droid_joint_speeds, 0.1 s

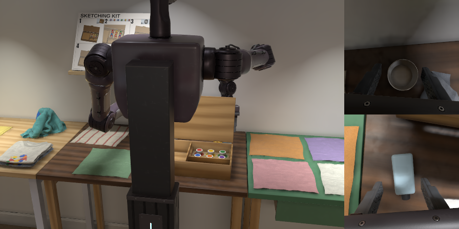R joints 85 30 -113 69 -73 10 -63, 517 -231 85, -17 -4 -98, -22 97 0, 62. L joints 17 12 -11 75 -23 -54 25, 640 193 41, 53 -9 -84, -18 -98 0, 66. Torso joints 819. Base. Camera -1165 -255 814, 92 16 -36, 17 -99 -1

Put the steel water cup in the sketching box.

[0.00, 0.00, 0.00, 0.00, 0.00, 0.00, 0.00, 0.43, 0.00, 0.00, 0.00, 0.00, 0.00, 0.00, 0.00, 0.44, 0.000, 0.000, 0.000, 0.00]
